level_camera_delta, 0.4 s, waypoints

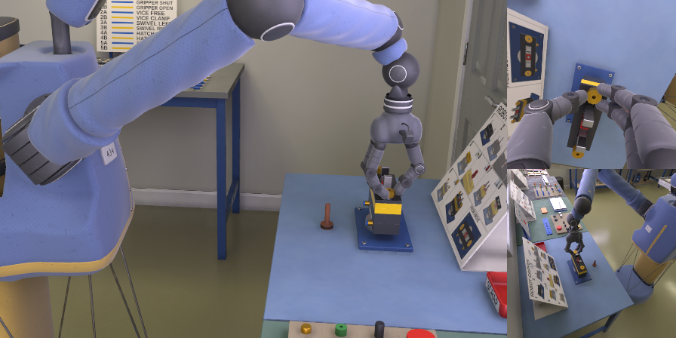R 310 543 1376, 0 100 1, -100 0 -8, 14, tips 0 -18 174, 15 18 176, -15 18 177. Base. Camera 680, 0 34 94, 100 -1 0

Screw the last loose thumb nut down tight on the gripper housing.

R499500499500571500486t500527486i500483494m500473488 B500500500
